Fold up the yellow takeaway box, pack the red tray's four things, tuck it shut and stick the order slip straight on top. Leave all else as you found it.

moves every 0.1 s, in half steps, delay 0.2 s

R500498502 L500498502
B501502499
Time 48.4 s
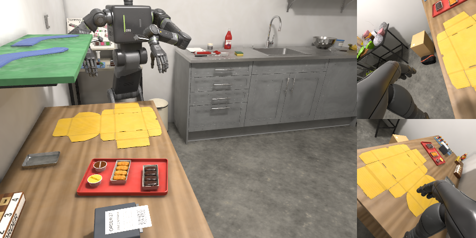C524 R375593613500600500552500415096t515488623i521606624m504606625r487607622l472604602e303571677 L467588625500600500448500585096t515512623i521394624m504394625r487393622l472396602e505558705

B505509496
B510518492
B516527488
B521535484
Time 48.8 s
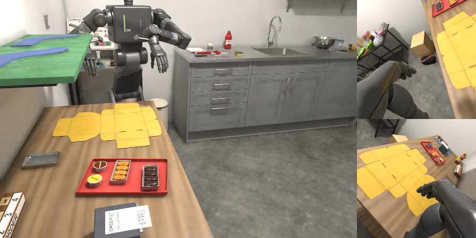C524 R377593614501600500551500414096t515488623i521606624m504606625r487607622l472604602e306571678 L468588625501600500449500586096t515512623i521394624m504394625r487393622l472396602e509558705

B525542481
B529548477
B531552475
B534556474
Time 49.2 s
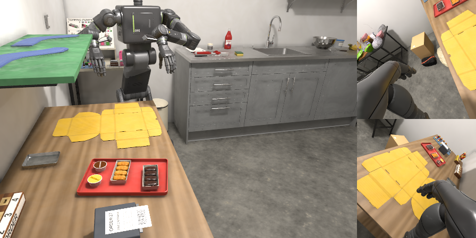C524 R391593616500600500547500412096t515488623i521606624m504606625r487607622l472604602e322571684 L483588622500600500453500588096t515512623i521394624m504394625r487393622l472396602e526558700

B535559473
B536560472
B536560472
B535558473
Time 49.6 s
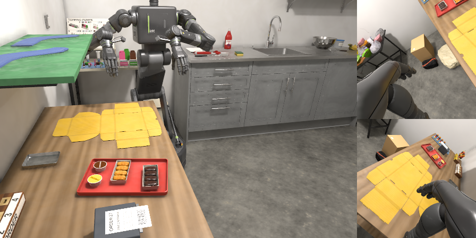C524 R410593618500600500539500408096t515488623i521606624m504606625r487607622l472604602e347571691 L502588616500600500461500592096t515512623i521394624m504394625r487393622l472396602e551558690

B534555474
B531552476
R500498502 B528547478
B523539482
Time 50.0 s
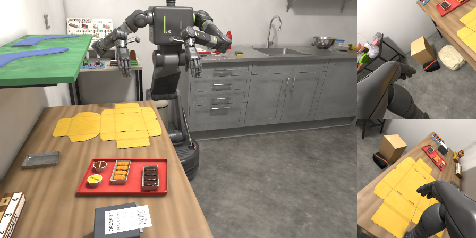C524 R429593618500600500532500405096t515488623i521606624m504606625r487607622l472604602e371571696 L520588609500600500468500595096t515512623i521394624m504394625r487393622l472396602e575558679

B519532485
B514525489
B509516493
hold
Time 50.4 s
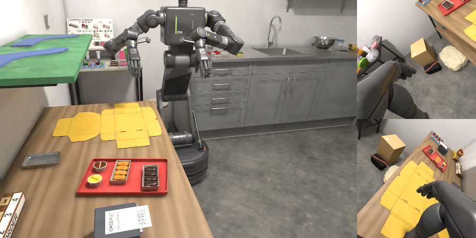C524 R440593617500600500528500404096t515488623i521606624m504606625r487607622l472604602e386571698 L531589604500600500472500596096t515512623i521394624m504394625r487393622l472396602e588558671

hold
hold
hold
hold
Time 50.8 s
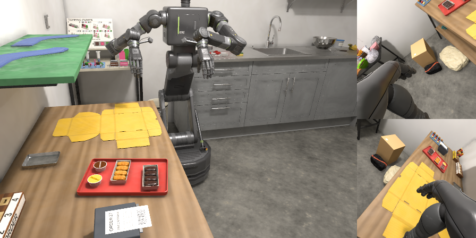C524 R441593617500600500527500404096t515488623i521606624m504606625r487607622l472604602e388571698 L532588604500600500473500596096t515512623i521394624m504394625r487393622l472396602e590558671

hold
hold
hold
hold
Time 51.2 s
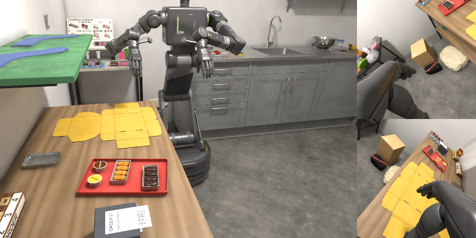C524 R441593617500600500527500404096t515488623i521606624m504606625r487607622l472604602e388571698 L532588604500600500473500596096t515512623i521394624m504394625r487393622l472396602e590558671

R500498502 L500498502
B501501495
B504503484
B508506471
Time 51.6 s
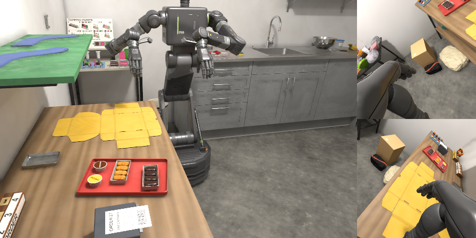C524 R441593617500600500527500404096t515488623i521606624m504606625r487607622l472604602e388571698 L532588604500600500473500596096t515512623i521394624m504394625r487393622l472396602e590558670

B511509459
B514511448
B516512438
B519513431
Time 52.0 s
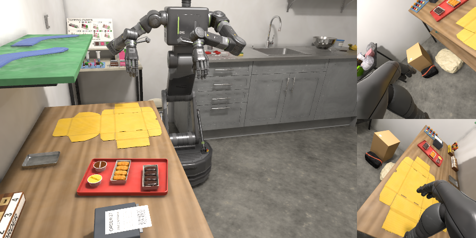C524 R433593622500600500516500401096t515488623i521606624m504606625r487607622l472604602e390571708 L522588599500600500484500599096t515512623i521394624m504394625r487393622l472396602e588558659

B520514427
B521515422
B521516420
B521516421
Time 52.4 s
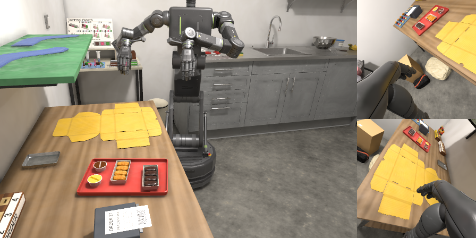C524 R420593634500600500495500400096t515488623i521606624m504606625r487607622l472604602e396571727 L502588592500600500505500600096t515512623i521394624m504394625r487393622l472396602e579558636

B520515425
B519513430
B517512436
B515511445
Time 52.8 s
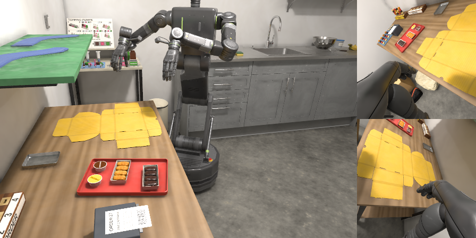C524 R410593648500600500473500404096t515488623i521606624m504606625r487607622l472604602e407571745 L481588589500600500527500596096t515512623i521394624m504394625r487393622l472396602e565558616

B512509455
B509507467
B505505478
hold
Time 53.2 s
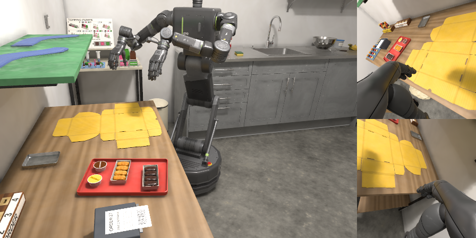C524 R405593658500600500460500409096t515488623i521606624m504606625r487607622l472604602e415571755 L467589590500600500540500592096t515512623i521394624m504394625r487393622l472396602e554558605

hold
hold
hold
hold
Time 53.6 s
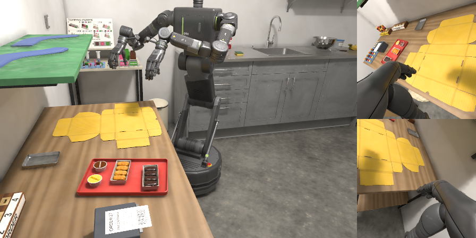C524 R405593660500600500458500409096t515488623i521606624m504606625r487607622l472604602e417571756 L465588591500600500542500591096t515512623i521394624m504394625r487393622l472396602e553558604

hold
hold
hold
hold
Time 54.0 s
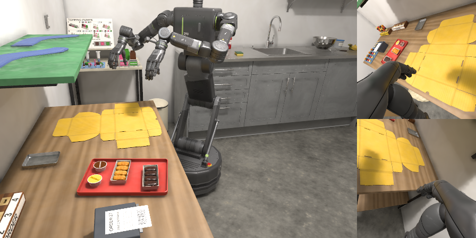C524 R405593660500600500458500409096t515488623i521606624m504606625r487607622l472604602e416571756 L465589591500600500542500591096t515512623i521394624m504394625r487393622l472396602e553558604

R502500502 L502500502
R502510500e500512500 L502510500e494528510
R502522500e500524500 L502524500e491554516
R502536502e500538500 L502538502e490572519
R502546502e502546502 L502546502e492576518
R504558501e505552503 L502558502e492582520
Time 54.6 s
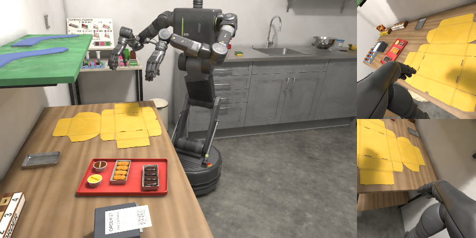C524 R405596660500600500458500409096t515488623i521606624m504606625r487607622l472604602e417575756 L465592591500600500542500591096t515512623i521394624m504394625r487393622l472396602e552567606

R504554499e504550501 L502556500e493576516
R502546500e502546500 L504548499e492566512
R502542498500500500500e500544498 L503542497e492562508
R502544500e500546500 L502544500e492562508
